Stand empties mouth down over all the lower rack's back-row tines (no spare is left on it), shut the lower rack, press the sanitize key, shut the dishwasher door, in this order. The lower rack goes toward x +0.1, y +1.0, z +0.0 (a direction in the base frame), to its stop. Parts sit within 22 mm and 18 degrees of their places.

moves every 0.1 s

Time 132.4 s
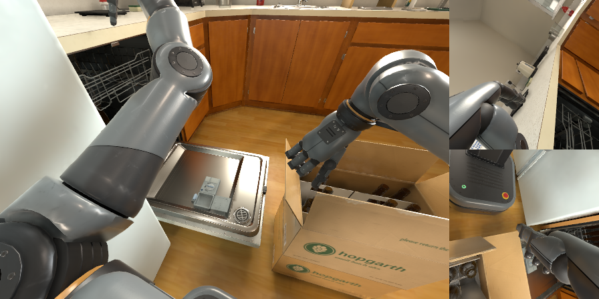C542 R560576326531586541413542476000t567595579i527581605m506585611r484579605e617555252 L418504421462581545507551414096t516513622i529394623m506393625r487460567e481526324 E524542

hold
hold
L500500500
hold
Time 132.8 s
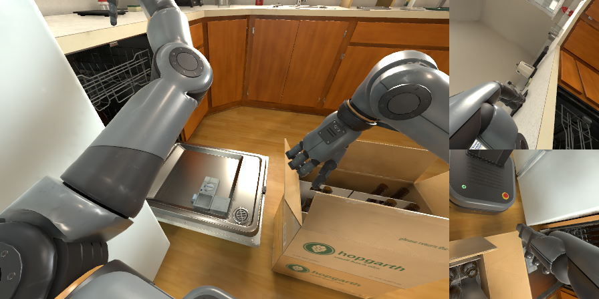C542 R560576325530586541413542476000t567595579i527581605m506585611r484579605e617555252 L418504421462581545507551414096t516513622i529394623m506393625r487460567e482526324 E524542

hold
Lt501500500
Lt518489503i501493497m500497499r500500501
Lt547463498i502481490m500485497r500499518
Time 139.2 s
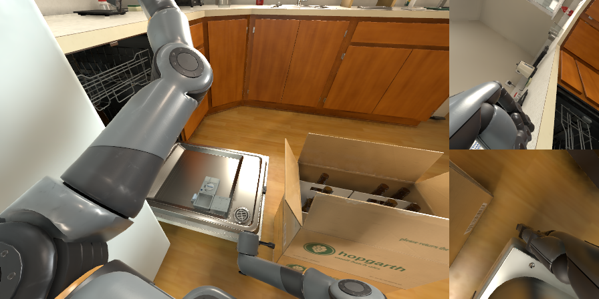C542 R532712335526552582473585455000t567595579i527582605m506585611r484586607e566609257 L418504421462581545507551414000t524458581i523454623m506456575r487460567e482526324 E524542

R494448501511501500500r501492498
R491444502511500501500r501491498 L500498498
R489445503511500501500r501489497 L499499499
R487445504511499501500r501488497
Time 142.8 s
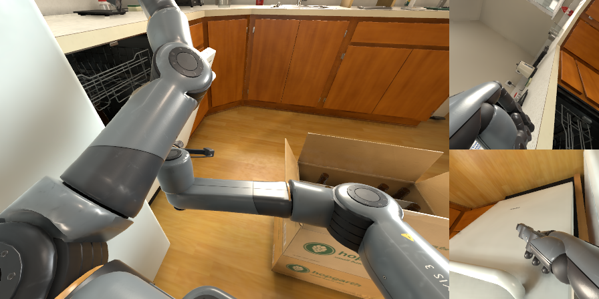C542 R456572361476465591458588523000t567595579i527581605m506585611r484580606e558569286 L418504421462581545507551414000t524458581i523454623m506456575r487460567e482526324 E524542

R507510494r500498500 L518506507498505502500
R519520490498502499500r500499499 L532511514497509502500
R529528485497504497500r500500499 L544516518496512503500
R539533483495506495500 L550519519496515503500
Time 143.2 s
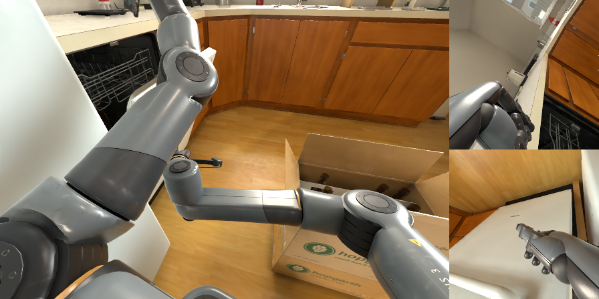C542 R463580356478467592460589522000t567595579i527581605m506585611r484578606e565573284 L431509427465582546495547412000t524458581i523454623m506456575r487460567e485528324 E524542

R544536482493507494500 L551518518496517502500e509499496
R545537481493508494500 L550516517498518501500e508497496
R543539482492508494500 L549515517499517501500e507499495
R540543485491509495500 L549516516500513502500
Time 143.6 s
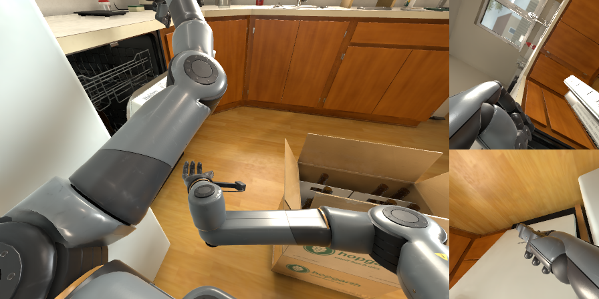C542 R482596349485479597470594516000t567595579i527581605m506585611r484579606e578578279 L453516435474583550472543414000t524458581i523454623m506456575r487460567e488528322 E524542

R538547487491509497500 L551517516500510503500
R536549488491510498500 L551520516500508505500
R534549489491510498500 L547523516501506505500
R533548490491510498500 L533526518501504504500
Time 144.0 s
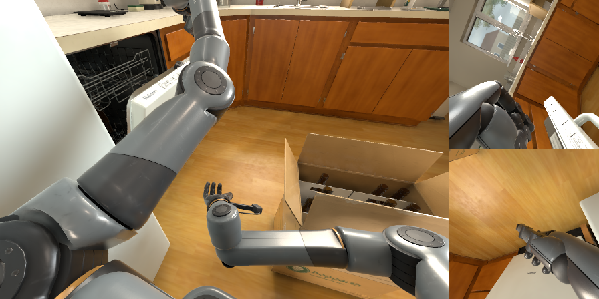C542 R498617344498492600475597507000t567595579i527581605m506585611r484579606e585584272 L474525442475581553459541419000t524458581i523454623m506456575r487460567e491533321 E524542

R531546491491509499500 L518526519
R524535493493507499500 L504521517501501501500
R514522495495504499500 L498514512
R507510498 L497506505
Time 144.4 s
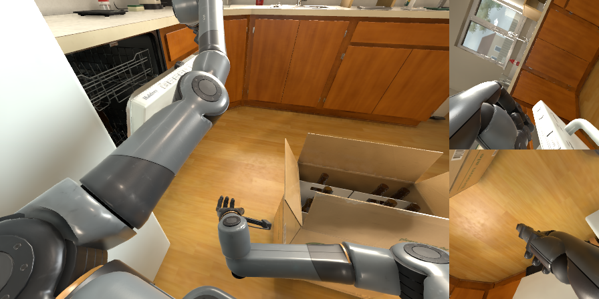C542 R509633340508502600478597500000t567595579i527581605m506585611r484579606e588589267 L478534449474580555456540420000t524458581i523454623m506456575r487460567e488536324 E524542

R502503499499501500500 L499502501
L501500500
R500500500
hold
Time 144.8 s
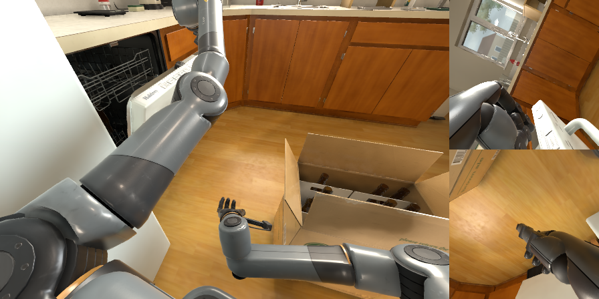C542 R509634340509503600478597499000t567595579i527581605m506585611r484579606e588589267 L478534449475580555456541420000t524458581i523454623m506456575r487460567e488537324 E524542

hold
hold
L500499499
hold
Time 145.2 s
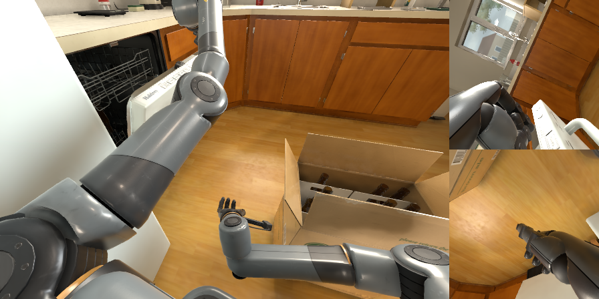C542 R509634340509503600478597499000t567595579i527581605m506585611r484579606e588589267 L478534449475580555456541420000t524458581i523454623m506456575r487460567e488537324 E524542

hold
hold
hold
L499500500e501492499
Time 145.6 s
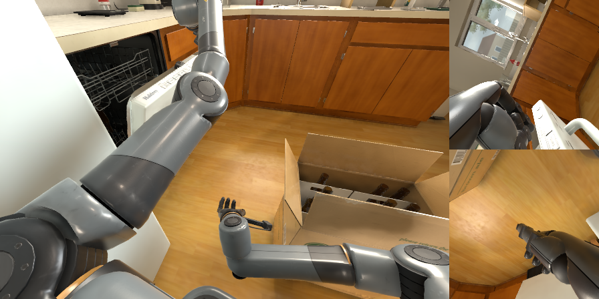C542 R509634340509503600478597499000t567595579i527581605m506585611r484579606e588589267 L478534449475580555456541420000t524458581i523454623m506456575r487460567e488537324 E524542

Le502487497
Le502487496
L501499500500499500500e501488497
L500500500e501488497
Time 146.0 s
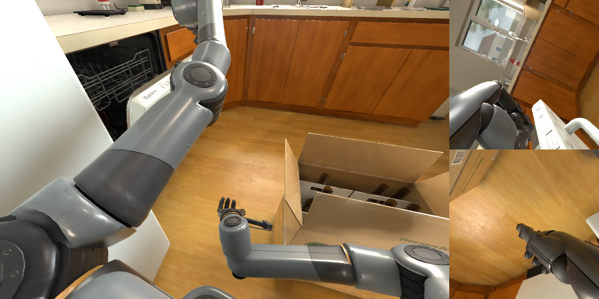C542 R509633340509503600478597499000t567595579i527581605m506585611r484579606e588589267 L478534449475580555456541420000t524458581i523454623m506456575r487460567e489531323 E524542

Le501489497
hold
hold
L500501500
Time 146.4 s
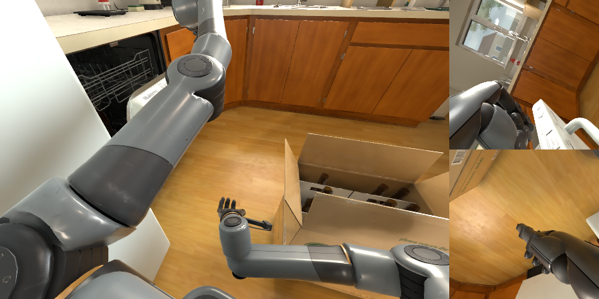C542 R509634340509503600478597499000t567595579i527581605m506585611r484579606e588589267 L478534449474580555456541420000t524458581i523454623m506456575r487460567e489529322 E524542

L501506499
L501512499
L501515500
L501514500499500500500
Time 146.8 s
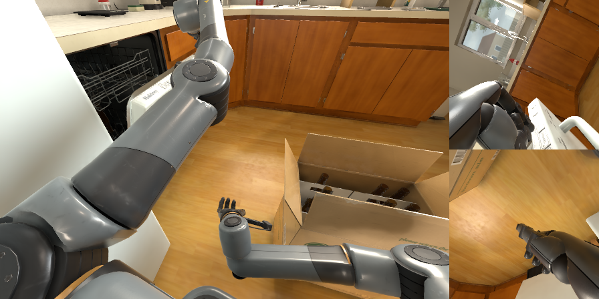C542 R509634340509503600478597499000t567595579i527581605m506585611r484579606e588589267 L478539449474580555456541420000t524458581i523454623m506456575r487460567e491531321 E524542

L500509500
hold
hold
hold
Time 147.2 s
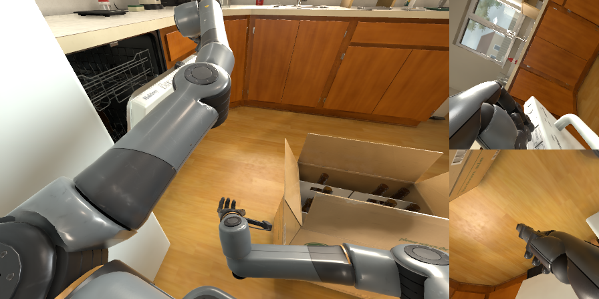C542 R509634340509503600478597499000t567595579i527581605m506585611r484579606e588589267 L478541449474580554456540420000t524458581i523454623m506456575r487460567e491532321 E524542

L500500500
L499502500
L499504500
L499504500
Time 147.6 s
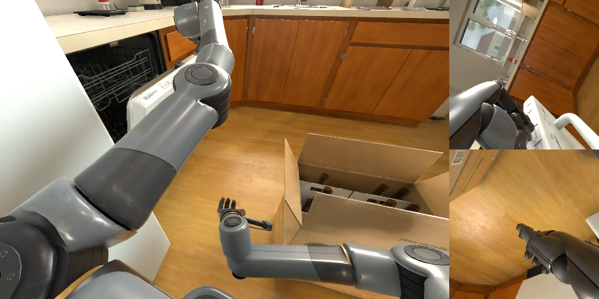C542 R509634340509503600478597499000t567595579i527581605m506585611r484579606e588589267 L478542449474580554456540420000t524458581i523454623m506456575r487460567e491532321 E524542

L498504500
L498504500
L498504500
L499504500
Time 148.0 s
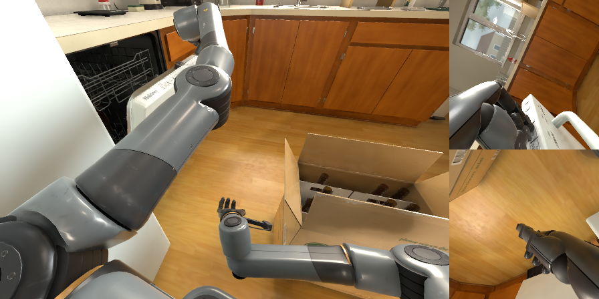C542 R509634340509503600478597499000t567595579i527581605m506585611r484579606e588589267 L477543449474580554456540420000t524458581i523454623m506456575r487460567e491533321 E524542

L498505501t499498499i500498501
L498505501
hold
hold
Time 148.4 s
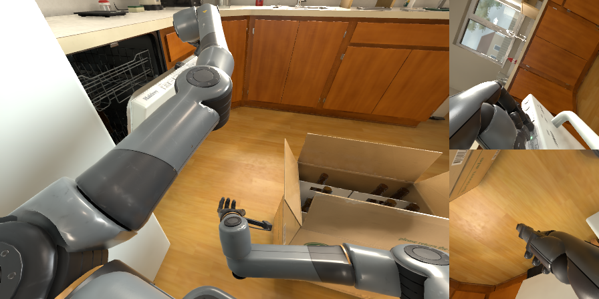C542 R509634340509503600478597499000t567595579i527581605m506585611r484579606e588589268 L477544449475580554456541420000t524456581i524452624m506456575r487460567e492533322 E524542

R499500501 L497506502
hold
hold
R500501500 Li500501500
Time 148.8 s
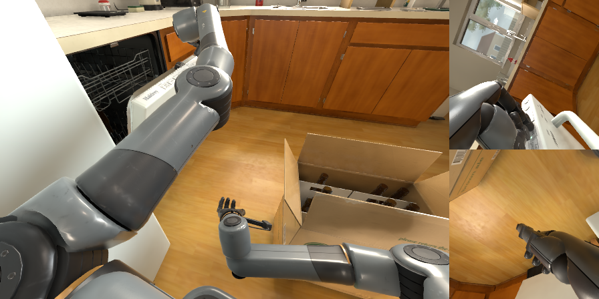C542 R509633341509503600477597499000t567595579i527581605m506585611r484579606e588589268 L477544449475580555456541420000t523456581i524452624m506456575r487460567e492533322 E524542

hold
L501498501
L503493501
L507488499501499503500
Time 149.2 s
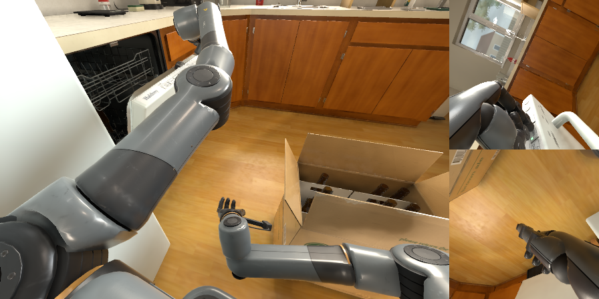C542 R509634340509503600478597499000t567595579i527581605m506585611r484579606e588589267 L478543449475580554456540420000t523456580i524452624m506456575r487460567e491532321 E524542

L512486495502499506500i500501500
L517492492503498510500
R501500500 L520502491505497513500
L521509490506496516500
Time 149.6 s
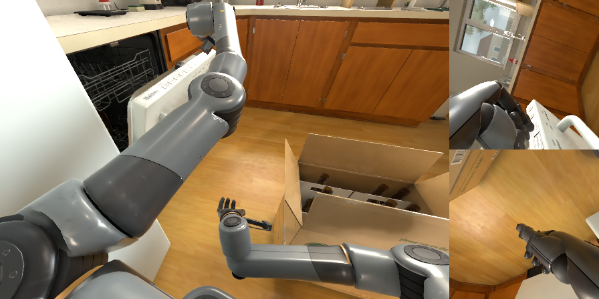C542 R509634340509503600478597499000t567595579i527581605m506585611r484579606e588589267 L484539446463573557453538420000t523456580i524453624m506456575r487460567e498536318 E524542

L520511490506496517500
L515512492506496517500
L509517494507496517500
L505520497507496516500e504540495
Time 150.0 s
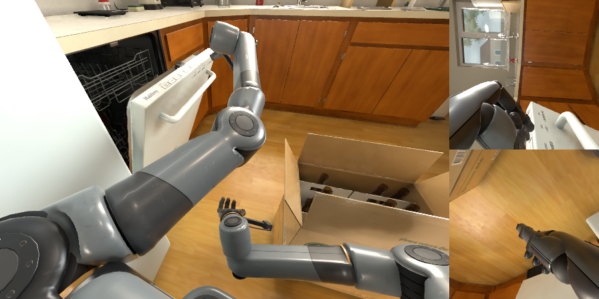C542 R509634340509503600478597499000t567595579i527581605m506585611r484579606e588589267 L490544443443556560449533421000t523456580i524453624m506456575r487460567e506550312 E524542

R499500500 L502522499506496516500e496543499
L499523500506496516500e491543500
L497522501506496516500e487540501
L491519502505497514500e484534502
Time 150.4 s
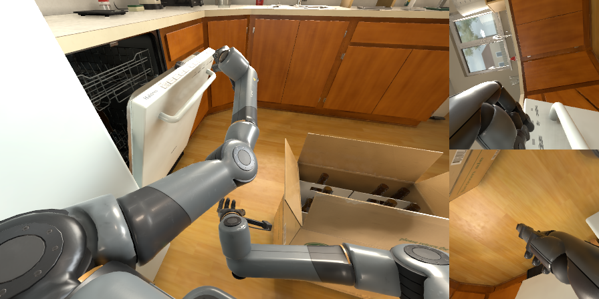C542 R509633340509503600478597499000t567595579i527581605m506585611r484579606e588589267 L490553443429535560446528420000t523456580i523453624m506456575r487460567e503567312 E524542

L482516504504498511500e482527505
L477507506503499507500e483518506
L478498506e486508508
L478491505e489501509
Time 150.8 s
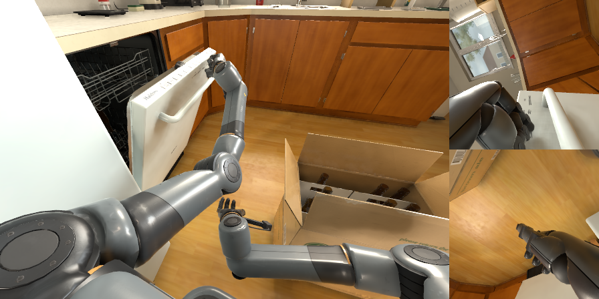C542 R509634340509503600478597499000t567595579i527581605m506585611r484579606e588589267 L481556445424525560445525420000t523456580i523453624m506456575r487460567e496576314 E524542

L476487506e488498510
L469484508e484497512
L459480510
L454479510
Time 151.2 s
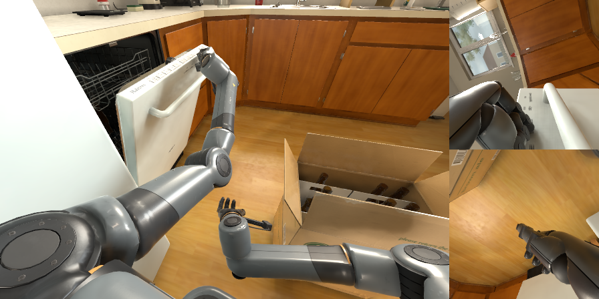C542 R509633340509503600477597499000t567595579i527581605m506585611r484579606e588589267 L470551448424525560445525421000t523456581i523453624m506456575r487460567e490574318 E524542

R499500500 L452479511i500499500
L452481511
L452482511
L455483511
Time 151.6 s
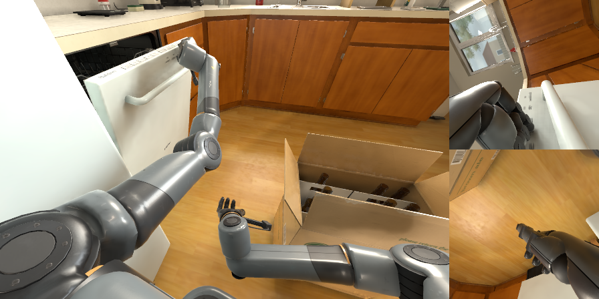C542 R509634340509503600477597499000t567595579i527581605m506585611r484579606e588589267 L451544453424525560445525420000t523456581i524453624m506456575r487460567e484568324 E524542

L455485510
L459488509
L466491507
L473493506
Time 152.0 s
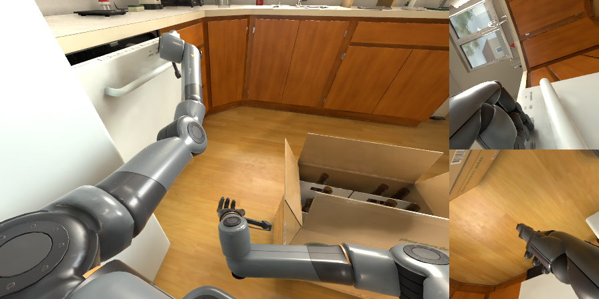C542 R509634340509503600478597499000t567595579i527581605m506585611r484579606e588589267 L436539457424525560445525420000t523456581i524452624m506456575r487460567e475561329 E524542

R501500500 L476494505e487488505
L478495505e487488505
L482495504e489489504
L488496502
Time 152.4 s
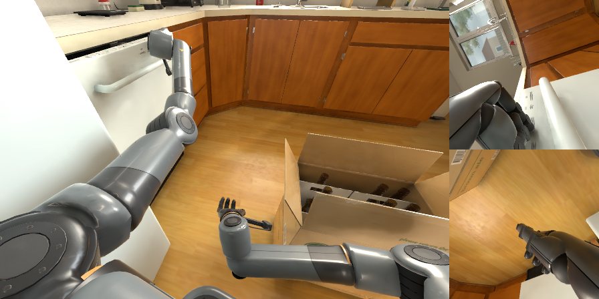C542 R509634340509503600478597499000t567595579i527581605m506585611r484579606e588589267 L428537459424525560445525420000t523457581i523453624m506456575r487460567e470557331 E524542

L493498501
hold
hold
hold
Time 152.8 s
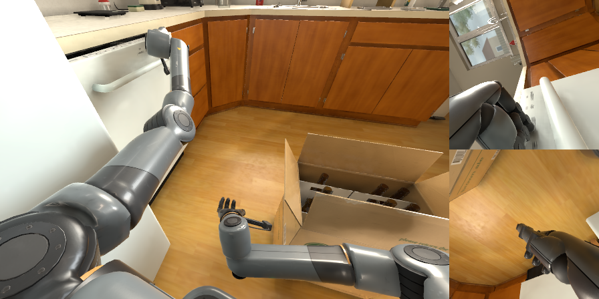C542 R509634340509503600477597499000t567595579i527581605m506585611r484579606e588589267 L427537459424525560445525420000t523457581i523453624m506456575r487460567e469556331 E524542

L494500500
L492500501i500499500
L490500501
L491500502
